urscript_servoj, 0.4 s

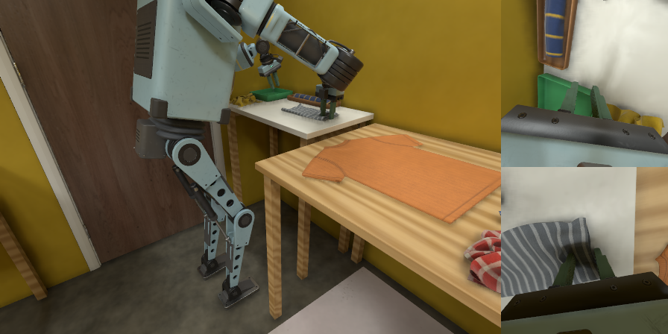R joints 67 29 -65 87 57 -90 50, 497 -163 813, 0 3 -100, -1 -100 -3, 36. L joints 50 29 -33 105 32 -99 -55, 525 231 894, 34 0 -94, -94 2 -34, 25. Torso joints 476. Base. Camera -350 -909 1127, 46 77 -44, 84 -54 -6
servoj([1.1731, 0.5027, -1.1262, 1.5118, 0.9938, -1.5621, 0.8746]) # right
rq_move(171) # right
servoj([0.8759, 0.5101, -0.5750, 1.8295, 0.5643, -1.7257, -0.9542]) # left
rq_move(198) # left
set_torso([0.476])
set_base([0.000, 0.000, 0.0000])

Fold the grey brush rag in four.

servoj([1.1674, 0.4979, -1.1307, 1.5025, 0.9859, -1.5524, 0.8728]) # right
servoj([0.8786, 0.5093, -0.5748, 1.8275, 0.5647, -1.7262, -0.9552]) # left
set_base([0.000, 0.000, 0.0004])
